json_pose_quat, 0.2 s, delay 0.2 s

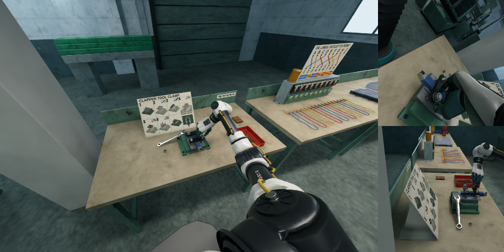R 509 -433 992, 24 -5 -97, 17 98 -1, 15, tips 15 26 124, 15 68 126, 6 44 74, -10 41 66, -21 39 59. Base. Camera 63 -52 1568, 65 -41 -65, -53 -85 0
{"arm": {"position": [0.509, -0.433, 0.992], "rotation": [0.123, 0.087, 0.988, -0.015], "gripper": 0.015, "thumb": [0.015, 0.026, 0.124], "index": [0.015, 0.068, 0.126], "middle": [0.006, 0.044, 0.074], "ring": [-0.010, 0.041, 0.066], "little": [-0.021, 0.039, 0.059]}, "base": [0.000, 0.000, 0.000]}

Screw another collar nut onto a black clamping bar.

{"arm": {"position": [0.509, -0.432, 0.992], "rotation": [0.118, -0.122, 0.985, 0.013], "gripper": 0.014, "thumb": [0.016, 0.026, 0.124]}}
